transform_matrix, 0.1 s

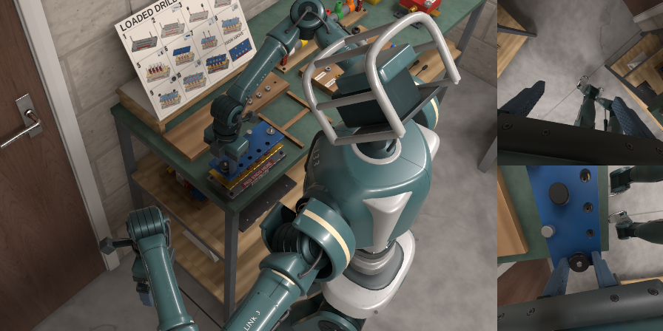R 391 0 109, -1 1 -100, -100 6 1, 38. L 303 382 186, 0 0 -100, 39 -92 0, 110. Base. Camera -129 747 1286, 31 -52 -79, -83 -56 4
right matrix: -0.059 -0.998 -0.006 0.391 -0.998 0.059 0.009 0.000 -0.009 0.006 -1.000 0.109; gripper: 0.038
left matrix: 0.920 0.392 0.001 0.303 0.392 -0.920 0.001 0.382 0.002 -0.001 -1.000 0.186; gripper: 0.110
base: 0.000 0.000 0.000

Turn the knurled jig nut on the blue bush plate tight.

right matrix: 0.392 -0.920 -0.004 0.391 -0.920 -0.392 0.012 0.000 -0.013 -0.001 -1.000 0.109
left matrix: 0.920 0.392 0.002 0.303 0.392 -0.920 0.002 0.383 0.002 -0.001 -1.000 0.186
